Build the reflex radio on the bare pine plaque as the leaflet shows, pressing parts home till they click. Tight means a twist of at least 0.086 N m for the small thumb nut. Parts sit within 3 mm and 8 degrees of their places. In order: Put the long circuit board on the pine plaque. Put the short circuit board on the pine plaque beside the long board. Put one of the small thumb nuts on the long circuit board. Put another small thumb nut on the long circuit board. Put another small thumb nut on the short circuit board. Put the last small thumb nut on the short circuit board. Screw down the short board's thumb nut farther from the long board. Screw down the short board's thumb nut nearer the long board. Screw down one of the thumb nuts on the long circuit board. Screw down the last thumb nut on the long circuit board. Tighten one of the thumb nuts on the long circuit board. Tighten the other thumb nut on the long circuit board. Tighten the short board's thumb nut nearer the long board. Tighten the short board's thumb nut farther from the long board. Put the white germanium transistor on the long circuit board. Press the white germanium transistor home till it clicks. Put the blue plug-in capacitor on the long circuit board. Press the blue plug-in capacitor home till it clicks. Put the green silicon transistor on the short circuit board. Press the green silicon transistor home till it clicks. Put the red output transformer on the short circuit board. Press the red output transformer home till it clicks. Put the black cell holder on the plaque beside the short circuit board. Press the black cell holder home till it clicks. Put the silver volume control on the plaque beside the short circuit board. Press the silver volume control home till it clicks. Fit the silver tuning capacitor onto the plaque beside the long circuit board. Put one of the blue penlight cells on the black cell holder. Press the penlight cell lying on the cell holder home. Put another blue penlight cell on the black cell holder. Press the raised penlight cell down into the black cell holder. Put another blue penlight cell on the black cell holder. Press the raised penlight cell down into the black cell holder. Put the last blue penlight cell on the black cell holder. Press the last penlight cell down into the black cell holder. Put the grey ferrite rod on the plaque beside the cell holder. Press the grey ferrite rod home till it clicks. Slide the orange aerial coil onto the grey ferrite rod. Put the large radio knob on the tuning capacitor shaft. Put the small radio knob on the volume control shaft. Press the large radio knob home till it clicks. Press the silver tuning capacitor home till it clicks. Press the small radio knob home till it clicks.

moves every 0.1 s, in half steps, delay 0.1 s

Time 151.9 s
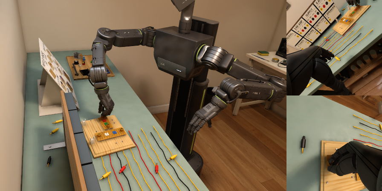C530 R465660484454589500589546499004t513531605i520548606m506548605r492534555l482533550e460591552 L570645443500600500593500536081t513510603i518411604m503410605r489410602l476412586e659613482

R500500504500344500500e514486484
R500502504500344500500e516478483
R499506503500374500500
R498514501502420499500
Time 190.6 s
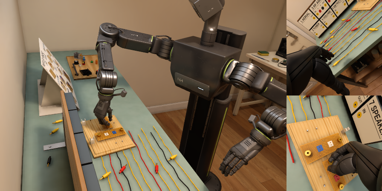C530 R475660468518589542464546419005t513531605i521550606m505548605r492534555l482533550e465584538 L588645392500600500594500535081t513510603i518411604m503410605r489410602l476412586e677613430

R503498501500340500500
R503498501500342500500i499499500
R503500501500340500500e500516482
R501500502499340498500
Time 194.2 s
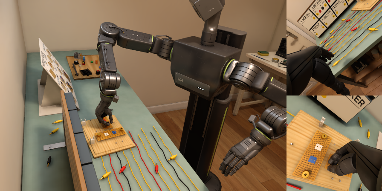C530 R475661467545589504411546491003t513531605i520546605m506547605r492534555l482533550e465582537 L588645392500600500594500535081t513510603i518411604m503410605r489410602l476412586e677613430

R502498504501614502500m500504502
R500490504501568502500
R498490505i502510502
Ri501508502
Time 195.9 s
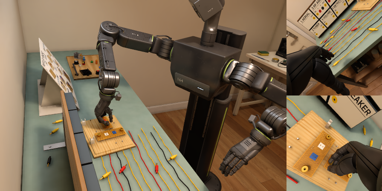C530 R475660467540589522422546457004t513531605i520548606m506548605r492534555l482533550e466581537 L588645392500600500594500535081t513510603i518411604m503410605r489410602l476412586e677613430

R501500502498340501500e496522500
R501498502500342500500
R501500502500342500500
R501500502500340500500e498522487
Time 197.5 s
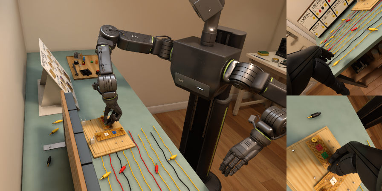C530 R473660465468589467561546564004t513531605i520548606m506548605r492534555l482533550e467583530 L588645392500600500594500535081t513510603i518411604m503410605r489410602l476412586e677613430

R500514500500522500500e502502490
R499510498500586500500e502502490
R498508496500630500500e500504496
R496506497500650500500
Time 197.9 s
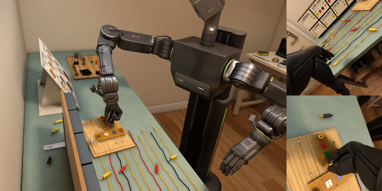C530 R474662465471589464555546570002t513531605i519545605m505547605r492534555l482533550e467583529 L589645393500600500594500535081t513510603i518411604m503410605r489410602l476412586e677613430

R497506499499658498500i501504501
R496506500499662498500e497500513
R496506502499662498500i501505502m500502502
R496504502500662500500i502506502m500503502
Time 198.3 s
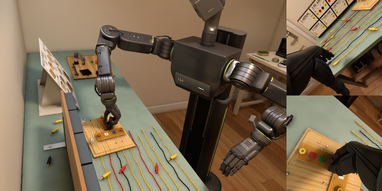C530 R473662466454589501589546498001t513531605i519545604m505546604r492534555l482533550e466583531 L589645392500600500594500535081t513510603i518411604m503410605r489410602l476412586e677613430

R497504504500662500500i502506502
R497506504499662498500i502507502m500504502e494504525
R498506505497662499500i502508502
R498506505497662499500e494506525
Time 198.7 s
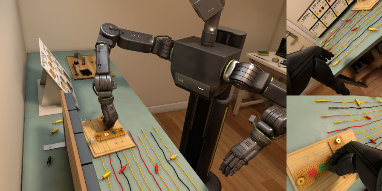C530 R473662467467589532563546438001t513531605i520545604m505546604r492534555l482533550e466582533 L588645392500600500594500535081t513510603i518411604m503410605r489410602l476412586e677613430

R500506504499662498500i502509503m500505503
R500506504499662498500e494512521
R500506504500662500500i502509503m500506503
R502506504500662500500i502510502
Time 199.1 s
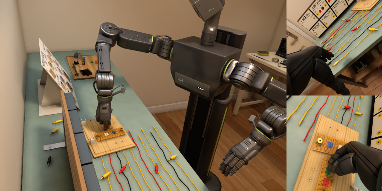C530 R474662467508589545484546412002t513531605i520545605m505546605r492534555l482533550e465583537 L588645392500600500594500535081t513510603i518411604m503410605r489410602l476412586e677613430

R502506504500662500500
R502506504500662500500i502510503e504490489
R502506504500662500500i502510503m501506502
R503508501500662500500
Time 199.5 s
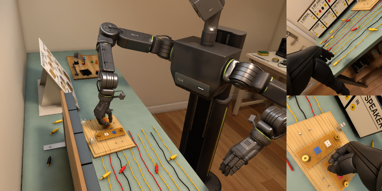C530 R475662467537589527429546447003t513531605i520547605m505547605r492534555l482533550e465582537 L588645393500600500594500535081t513510603i518411604m503410605r489410602l476412586e677613430

R503508501500662500500e506494475
R503506501500654500500i502511503e506494475
R501498502500614500500
R498490501500560500500m501505502
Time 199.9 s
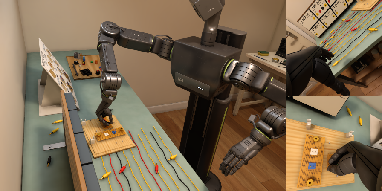C530 R476662466545589490413546519003t513531605i519546605m505548605r492534555l482533550e466580535 L588645393500600500594500535081t513510603i518411604m503410605r489410602l476412586e677613430

R496490502500484500500i503511502
R496492502500418500500
R498496501500374500500i502506501m500497499e495506518
R500498500498352501500i501503500m499496498
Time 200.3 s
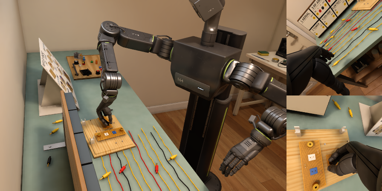C530 R475660466544589486416546528009t513531605i521553607m506552607r492534555l482533550e466580535 L588645392500600500594500535081t513510603i518411604m503410605r489410602l476412586e677613430

R500500500498344501500i500501500m499496498e496506515
R500500500498342501500i499495499
R501498502498340501500i498493499
R501498502498340501500i498493499e496516506
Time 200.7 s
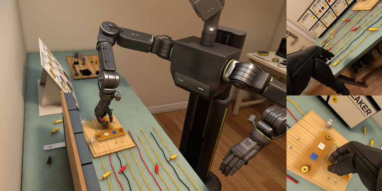C530 R475660467540589522422546457008t513531605i522555607m505548605r492534555l482533550e466581537 L588645392500600500594500535081t513510603i518411604m503410605r489410602l476412586e677613430

R501498502498340501500i499496499
R501500502498340501500
R501500502500340500500e497522490
R501500502500342500500
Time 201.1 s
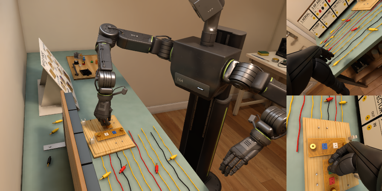C530 R474660467510589544482545413004t513531605i520548606m505548605r492534555l482533550e465584538 L588645392500600500594500535081t513510603i518411604m503410605r489410602l476412586e677613430

R503500501500340500500
R503500501499340498500e500518482
R503500501499340498500e502508481
R501498502499340498500
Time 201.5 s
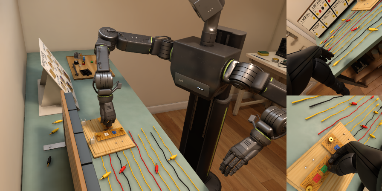C530 R473660467469589533562546436004t513531605i520548606m505548605r492534555l482533550e465588535 L588645392500600500594500535081t513510603i518411604m503410605r489410602l476412586e677613430

R502498504498340501500e503504479
R502498504498340501500e505494478
R502500504500340500500e508476476
R502500504500342500500e511466472
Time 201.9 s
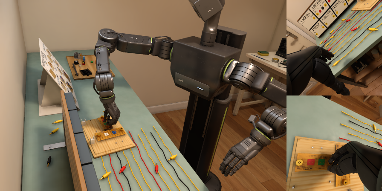C530 R473660466454589502589546496004t513531605i520548606m505548605r492534555l482533550e465588533 L588645392500600500594500535081t513510603i518411604m503410605r489410602l476412586e677613430

R499502503500342500500e511466477
R500504504500350500500
R500504504500388500500
hold
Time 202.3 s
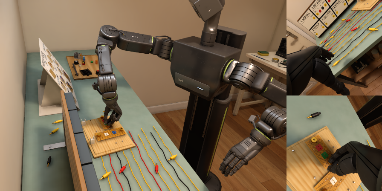C530 R473660465468589467562546564004t513531605i520548606m505548605r492534555l482533550e466583530 L588645392500600500594500535081t513510603i518411604m503410605r489410602l476412586e677613430

R499500503500472500500
hold
hold
hold
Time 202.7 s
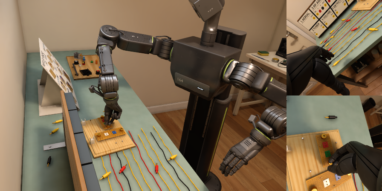C530 R474661465479589459541546579004t513531605i520548606m505548605r492534555l482533550e466584530 L588645392500600500594500535081t513510603i518411604m503410605r489410602l476412586e677613430

R501506502
R500512500501508502500
R500512500501548502500e503502487
R500508500500594500500e502500490
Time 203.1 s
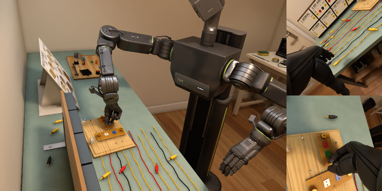C530 R474662465478589460542546578003t513531605i520546605m505548605r492534555l482533550e466584530 L588645392500600500594500535081t513510603i518411604m503410605r489410602l476412586e677613430

R499508498500632500500e502498495
R499506498500650500500e500498500
R497506499500658500500i501504501
R498504501500660500500m500502502e500492509
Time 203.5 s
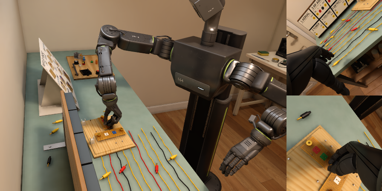C530 R473662465458589483582546535001t513531605i519544604m505546604r492534555l482533550e467583529 L589645392500600500594500535081t513510603i518411604m503410605r489410602l476412586e677613430

R496504502499660498500i501506502
R497504504497660499500e496498520
R497504504498660501500i501507502m501503502e494502525
R498504505498660501500m501504502e494504528
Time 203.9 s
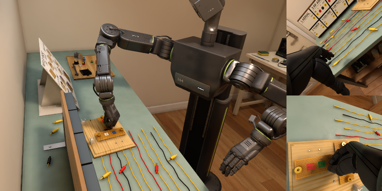C530 R473662466459589520580546461001t513531605i519545604m505546605r492534555l482533550e467582531 L589645392500600500594500535081t513510603i518411604m503410605r489410602l476412586e677613430

R500504504500662500500i502508502e494510523
R500506504497662499500
R500506504497662499500i502508502m500504502
R500506504498660501500i502508503m500505503e496504520
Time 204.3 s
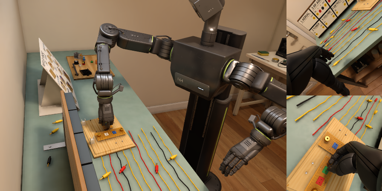C530 R474662467493589545512546412002t513531605i519546604m505546605r492534555l482533550e466582536 L588645392500600500594500535081t513510603i518411604m503410605r489410602l476412586e677613430

R502506504500660500500i502509503
R502506504500660500500
R502506504500660500500i503509503m501505502
R502508504498660501500
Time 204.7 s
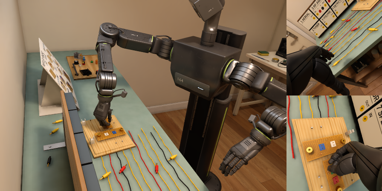C530 R475662467526589538449546427002t513531605i519546605m505546605r492534555l482533550e465582537 L588645393500600500594500535081t513510603i518411604m503410605r489410602l476412586e677613430

R504508503498660501500i503510503m501506502e504494485
R504508503498662501500e505494478
R505508502500662500500i503511502e506492475
R504506500500654500500i503512502e505498473
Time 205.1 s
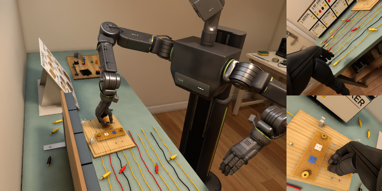C530 R475662467545589504411545492002t513531605i520546605m506547605r492534555l482533550e466581536 L588645393500600500594500535081t513510603i518411604m503410605r489410602l476412586e677613430

R503498501500612500500
R501490502500558500500
R498490501500480500500m500504501
R496492502500416500500e499498512
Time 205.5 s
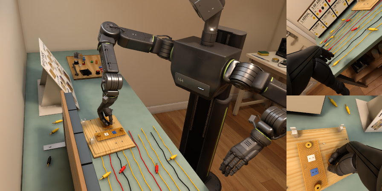C530 R476661466540589479420545540007t513531605i521551606m506551607r492534555l482533550e466580534 L589645392500600500594500535081t513510603i518411604m503410605r489410602l476412586e677613430

R496496502500372500500i501505501m499498499e497502517
R498498501500352500500i500503501m500496499
R500500500500344500500i499500500m500496499
R500500500500342500500i499496499e495512513
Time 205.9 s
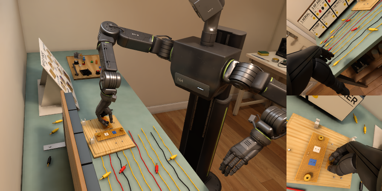C530 R475660466544589513415546475008t513531605i522556607m506549606r492534555l482533550e466581537 L588645392500600500594500535081t513510603i518411604m503410605r489410602l476412586e677613430

R501500502500340500500i498493498
R501498502500340500500i499493499
R501498502498340501500i499494499e496516502
R501500502498340501500
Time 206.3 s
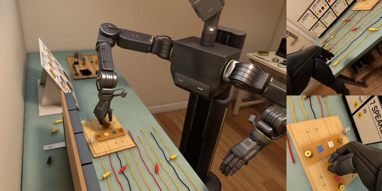C530 R475660467523589540455546423005t513531605i520549606m506548606r492534555l482533550e465583538 L588645392500600500594500535081t513510603i518411604m503410605r489410602l476412586e677613430

R501500502498340501500
R501500502500340500500e498522487
R503498501499340498500
R503498501499342498500e501516479
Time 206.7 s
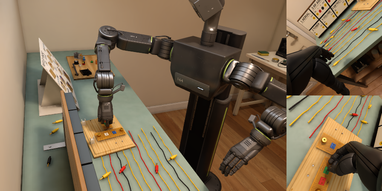C530 R474660467485589543529546416004t513531605i520547606m506548606r492534555l482533550e465586537 L588645392500600500594500535081t513510603i518411604m503410605r489410602l476412586e677613430

R504500503499340498500e503508474
R502500504500340500500
R502500504500340500500
R501500502500340500500e506494475
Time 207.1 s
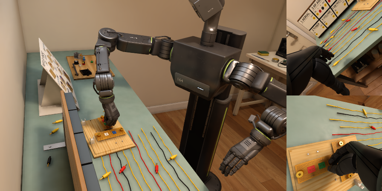C530 R473660466456589512586546477004t513531605i520547606m506548606r492534555l482533550e465588534 L588645392500600500594500535081t513510603i518411604m503410605r489410602l476412586e677613430

R501500502500340500500e509472473
R502500504502340499500e510466475
R500500504502342499500e511464477
R500504504502350499500e509474482
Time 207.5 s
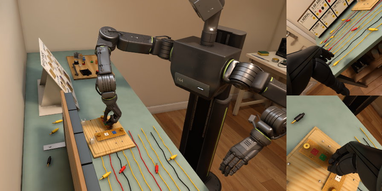C530 R473661465460589478578546543004t513531605i520547606m506548606r492534555l482533550e466585531 L588645392500600500594500535081t513510603i518411604m503410605r489410602l476412586e677613430

R499510503502390499500
R498514501500442500500
R500512500500520500500
R500508500500586500500i500501500e501504493
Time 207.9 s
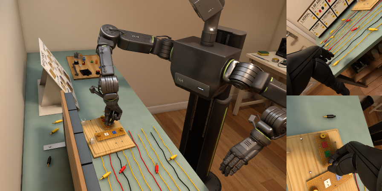C530 R474662465477589461544545578003t513531605i520546605m506547605r492534555l482533550e467583529 L588645392500600500594500535081t513510603i518411604m503410605r489410602l476412586e677613430

R497508499500630500500
R497506499500650500500i500503501
R497506499498658501500i501504501m500502501
R496506502498662501500i501505501e498498510
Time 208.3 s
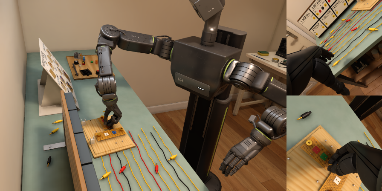C530 R473662465458589482581546536001t513531605i519545604m505546605r492534555l482533550e467583529 L589645392500600500594500535081t513510603i518411604m503410605r489410602l476412586e677613430

R496506502498662501500m500503501
R497504504497662499500i501506502e495500522
R497504504497662499500m500504502
R497504504497662499500i502507502e493510526
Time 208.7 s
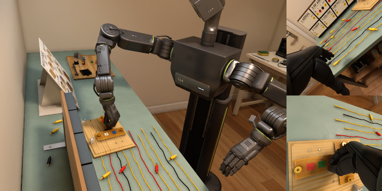C530 R473662466458589520580546462001t513531605i519545604m505546604r492534555l482533550e467582531 L589645392500600500594500535081t513510603i518411604m503410605r489410602l476412586e677613430

R498504505499662498500i502507503m500505503
R500506504499662498500i502508503e494512523
R500506504499662498500
R501506506498662501500i502508502e495510518
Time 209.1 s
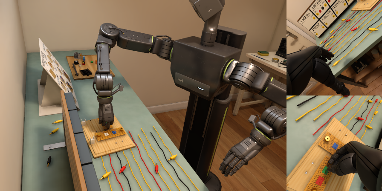C530 R474662467488589545523546414002t513531605i519545605m505547605r492534555l482533550e466582535 L588645392500600500594500535081t513510603i518411604m503410605r489410602l476412586e677613430

R501506506498662501500i502509502m500505502
R503506505498662501500
R502508504498662501500i502509503m501505502
R502508504500662500500e503496487
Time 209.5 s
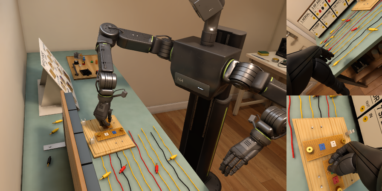C530 R475662467526589538449545427003t513531605i520547605m505547605r492534555l482533550e465583537 L588645392500600500594500535081t513510603i518411604m503410605r489410602l476412586e677613430

R504508503500662500500e505492482
R504508503500662500500i503510502e505494478
R504508503498662501500e506496475
R504508503498654501500i503511502e505500473
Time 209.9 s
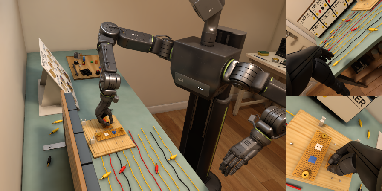C530 R475662467545589500411545501003t513531605i520546605m505548605r492534555l482533550e466581535 L588645393500600500594500535081t513510603i518411604m503410605r489410602l476412586e677613430

R503498501500614500500
R501490502500560500500
R498490501500484500500
R496492502500418500500m500501501
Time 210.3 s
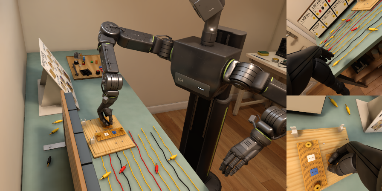C530 R476661466541589481419545538007t513531605i521551606m506551607r492534555l482533550e466580534 L588645392500600500594500535081t513510603i518411604m503410605r489410602l476412586e677613430

R498496501500374500500i501505501m500497499e496502520
R498498501500360500500i500503500
R500500500500392500500i500501500
R500500500500436500500i499499500m500498499
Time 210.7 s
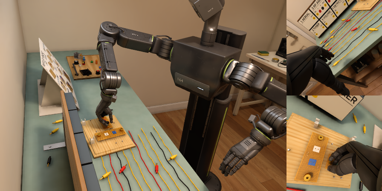C530 R476660466545589507412545486008t513531605i521555607m506549606r492534555l482533550e466581536 L588645392500600500594500535081t513510603i518411604m503410605r489410602l476412586e677613430

Ri499497500
Ri499496499
Ri499495499
Ri499496499
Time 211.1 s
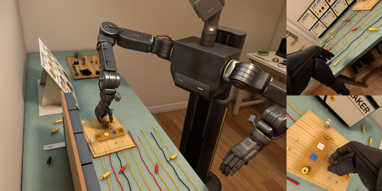C530 R475660467542589516416545470005t513531605i520551606m506547605r492534555l482533550e466581537 L588645392500600500594500535081t513510603i518411604m503410605r489410602l476412586e677613430

R499498503500492500500
R499498503499452498500
R499498503499406498500i500499500e497508508
R501500502499368498500
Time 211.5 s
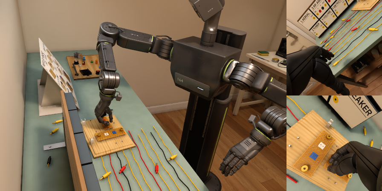C530 R475660467539589524424546454004t513531605i520548606m506547605r492534555l482533550e465582538 L588645392500600500594500535081t513510603i518411604m503410605r489410602l476412586e677613430

R501500502497350499500e496514506
R501500502497344499500
R501498502498342501500
R501498502498340501500e498518492
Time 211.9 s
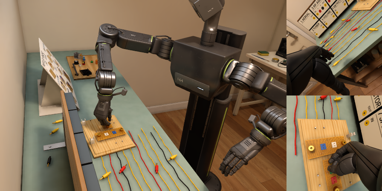C530 R475660467515589543473546415004t513531605i520548606m506547605r492534555l482533550e465584538 L588645392500600500594500535081t513510603i518411604m503410605r489410602l476412586e677613430

R501500502498340501500
R503500501498340501500
R503500501497340499500e499520485
R502500504499340498500
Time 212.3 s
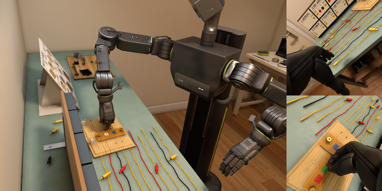C530 R473660467472589536555545430004t513531605i520548606m506547605r492534555l482533550e465588537 L588645392500600500594500535081t513510603i518411604m503410605r489410602l476412586e677613430

R502500504500340500500
R502498504500340500500e504502476
R502498504500340500500e506482477
R502498504500340500500e509468473
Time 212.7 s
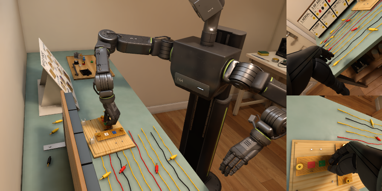C530 R473660467455589507588545487004t513531605i520548606m506547605r492534555l482533550e465590535 L588645392500600500594500535081t513510603i518411604m503410605r489410602l476412586e677613430

R502500504500342500500e511464472
R501502502500342500500e510466479
R499504503500350500500
R499510503500388500500
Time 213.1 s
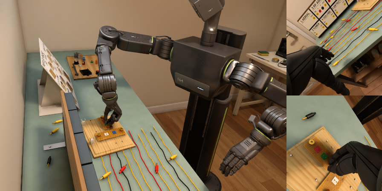C530 R473661466465589470568546558004t513531605i520548606m506547605r492534555l482533550e466585531 L588645392500600500594500535081t513510603i518411604m503410605r489410602l476412586e677613430

R499514503500442500500e502502490
R500514500500520500500e502502490
R500508500500586500500e502498495
R499506498500630500500e501500497
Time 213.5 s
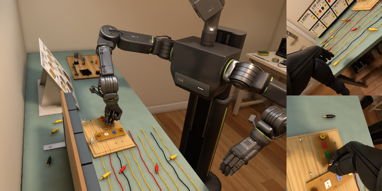C530 R474662466475589462550546574002t513531605i519545605m506547605r492534555l482533550e466584530 L588645393500600500594500535081t513510603i518411604m503410605r489410602l476412586e677613430

R496506497500650500500i501504501m499502501
R497506499499658498500
R496504502499662498500i502505501
R496504502499662498500i502506502m500503502e497498513
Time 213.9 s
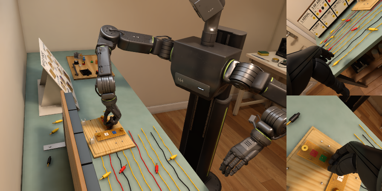C530 R473662466455589491587546518001t513531605i519544604m505546604r492534555l482533550e466584530 L589645392500600500594500535081t513510603i518411604m503410605r489410602l476412586e677613430

R496504502499662498500m500504502
R497504504499662498500i501507502e496498520
R497506504499662498500
R498506505499662498500i501507502m501504502e494506525
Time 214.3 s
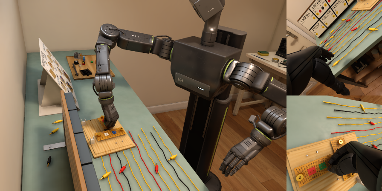C530 R473662467467589532564545438002t513531605i519545604m505546605r492534555l482533550e466583533 L589645392500600500594500535081t513510603i518411604m503410605r489410602l476412586e677613430

R498506505499662498500i502508502
R500506504499662498500m501504502
R500506504499662498500m501505502e495512518
R500506504500662500500i502508503
